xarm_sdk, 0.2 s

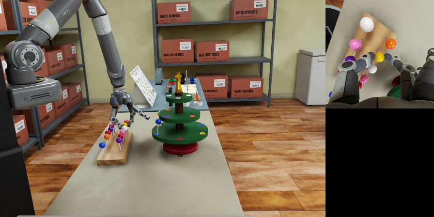R 481 -37 92, 7 -2 -100, 97 -22 7, 25, tips 0 -26 176, 30 124 157, 0 22 179, -30 122 159. Base. Camera -308 -1205 580, 65 71 -28, 73 -68 -4
arm.set_servo_cartesian([481.4, -37.4, 91.5, 176.0, 0.0, 77.1])
arm.set_gripper_position(137)
arm.move_thumb(0.0, -25.7, 176.3)
arm.move_index(30.3, 124.3, 157.1)
arm.move_middle(0.0, 22.1, 179.2)
arm.move_ring(-30.3, 122.1, 159.4)
base.move(0.0, 0.0, 0.0)

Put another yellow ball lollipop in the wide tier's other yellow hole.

arm.set_servo_cartesian([481.4, -37.3, 102.4, 176.0, 0.0, 77.2])
arm.set_gripper_position(49)
arm.move_thumb(0.0, -20.7, 174.3)
arm.move_index(30.3, 117.3, 163.1)
arm.move_middle(0.0, 13.1, 175.2)
arm.move_ring(-30.3, 119.1, 161.3)
base.move(-0.1, 0.0, 0.0)
